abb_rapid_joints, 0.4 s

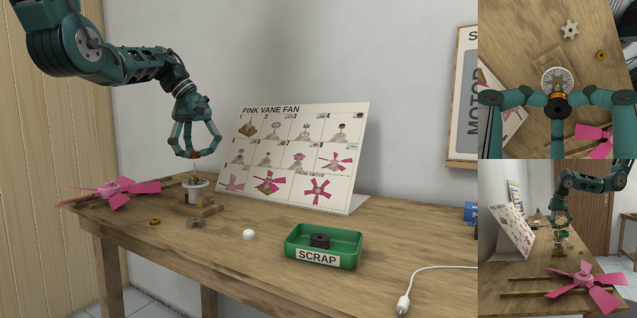R joints -66 17 83 -39 -90 -105, 311 346 920, 0 0 -100, -98 22 0, 30, tips 0 -23 135, 20 12 135, -21 12 135. Torso joints 826. Base. Camera 362 -414 1035, 8 98 -16, 100 -9 -3
MoveAbsJ [-65.8,16.7,82.6,-39.0,-89.7,-104.8], vmax, fine, tool0;
g_MoveTo 30.2;
Set_thumb [0.0,-22.6,135.2];
Set_index [20.4,11.8,135.2];
Set_middle [-20.7,12.0,135.2];
Set_torso [825.6];
Set_base [0.0,0.0,0.0];

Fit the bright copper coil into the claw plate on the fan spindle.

MoveAbsJ [-65.9,16.6,78.6,-39.1,-86.6,-102.2], vmax, fine, tool0;
g_MoveTo 15.3;
Set_thumb [0.0,-13.0,129.2];
Set_index [8.4,0.8,126.2];
Set_middle [-8.7,1.0,125.2];
Set_base [-0.1,0.0,0.0];
